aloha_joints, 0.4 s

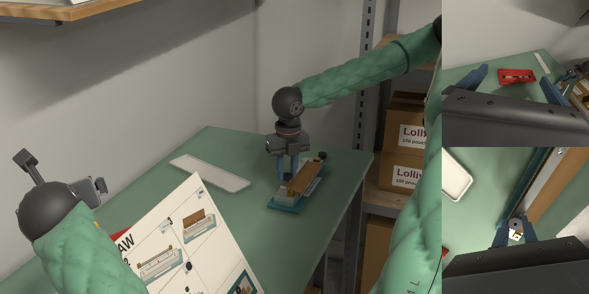R joints 20 62 -53 115 52 -77 -85, 543 -375 892, 0 0 -100, -74 -67 0, 27. L joints 6 46 -13 116 -100 43 -21, 719 269 1129, 58 -72 -38, -70 -68 22, 110. Torso joints 942. Base. Camera 116 865 1584, 41 -81 -42, -90 -44 -3
[0.102, 0.797, -0.227, 2.019, -1.744, 0.754, -0.361, 1.00, 0.351, 1.086, -0.924, 2.010, 0.915, -1.337, -1.480, 0.25, 0.942, 0.000, 0.000, 0.000]

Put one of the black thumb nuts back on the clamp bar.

[0.102, 0.797, -0.227, 2.019, -1.744, 0.754, -0.360, 1.00, 0.233, 1.031, -0.765, 2.007, 0.877, -1.405, -0.561, 0.20, 0.942, 0.000, 0.000, 0.000]
